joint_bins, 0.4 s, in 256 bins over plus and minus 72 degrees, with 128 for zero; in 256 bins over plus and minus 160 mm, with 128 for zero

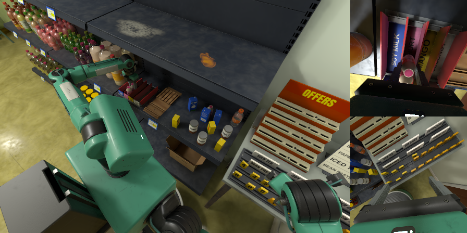R joints 133 85 -81 132 -73 113 -120, 357 -409 372, 41 -9 -91, -21 -98 0, 110. L joints 74 89 -79 101 89 -85 21, 463 595 65, 0 0 -100, 16 -99 0, 37. Torso joints 442. Base. Camera 39 -248 916, 43 41 -81, 71 -70 2

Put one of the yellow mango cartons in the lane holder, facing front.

128 128 128 128 128 128 128 255 128 128 128 128 128 128 128 121 128 128 128 128
